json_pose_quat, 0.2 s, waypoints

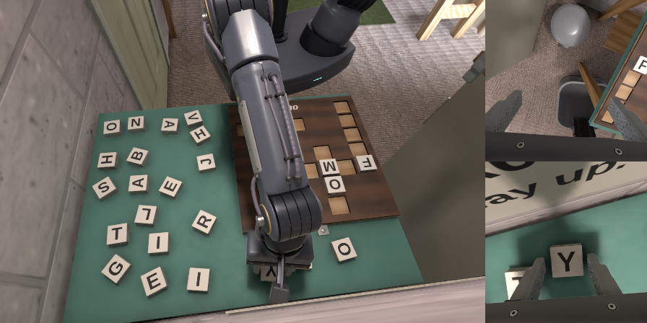R 657 -342 37, 19 -9 -98, -44 -90 0, 53. L 501 200 245, 0 0 -100, 0 -100 0, 110. Base. Camera 697 -434 615, -44 20 -88, 38 92 1
{"right": {"position": [0.657, -0.342, 0.037], "rotation": [0.022, 0.969, -0.224, 0.101], "gripper": 0.053}, "left": {"position": [0.501, 0.200, 0.245], "rotation": [0.000, -1.000, 0.000, 0.001], "gripper": 0.110}, "base": [0.000, 0.000, 0.000]}

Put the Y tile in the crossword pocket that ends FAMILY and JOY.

{"right": {"position": [0.657, -0.343, 0.027], "rotation": [0.021, 0.970, -0.223, 0.097]}, "left": {"position": [0.501, 0.200, 0.244], "rotation": [0.000, -1.000, 0.000, 0.000]}}
